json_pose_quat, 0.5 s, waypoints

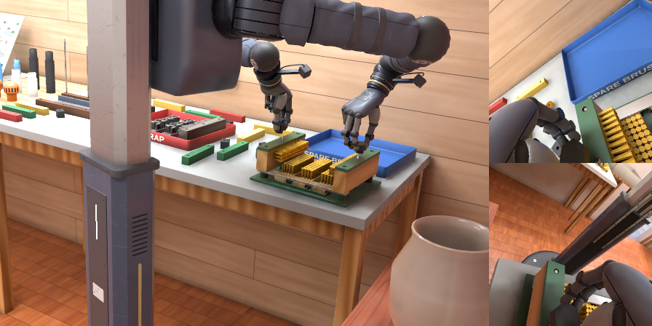R 439 -228 135, 0 0 -100, -99 14 0, 28, tips 15 26 124, 24 68 125, 7 68 125, -10 43 56, -22 42 51. L 394 6 134, 0 -1 -100, -92 -39 0, 28, tips 15 -26 124, 24 -69 125, 6 -69 125, -10 -42 57, -22 -41 51. Base. Camera -775 -1063 561, 66 68 -32, 73 -68 6
{"right": {"position": [0.439, -0.228, 0.135], "rotation": [0.000, 0.655, -0.756, 0.003], "gripper": 0.028, "thumb": [0.015, 0.026, 0.124], "index": [0.024, 0.068, 0.125], "middle": [0.007, 0.068, 0.125], "ring": [-0.010, 0.043, 0.056], "little": [-0.022, 0.042, 0.051]}, "left": {"position": [0.394, 0.006, 0.134], "rotation": [0.003, 0.834, -0.552, 0.002], "gripper": 0.028, "thumb": [0.015, -0.026, 0.124], "index": [0.024, -0.069, 0.125], "middle": [0.006, -0.069, 0.125], "ring": [-0.010, -0.042, 0.057], "little": [-0.022, -0.041, 0.051]}, "base": [0.000, 0.000, 0.000]}

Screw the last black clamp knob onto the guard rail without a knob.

{"right": {"gripper": 0.013, "thumb": [0.017, 0.044, 0.119], "index": [0.023, 0.059, 0.123], "middle": [0.006, 0.060, 0.122], "little": [-0.021, 0.042, 0.051]}, "left": {"position": [0.393, -0.009, 0.134], "rotation": [0.001, 0.874, -0.486, 0.001], "gripper": 0.013, "thumb": [0.017, -0.045, 0.119], "index": [0.023, -0.060, 0.123], "middle": [0.006, -0.060, 0.122], "ring": [-0.010, -0.042, 0.056], "little": [-0.021, -0.041, 0.051]}}
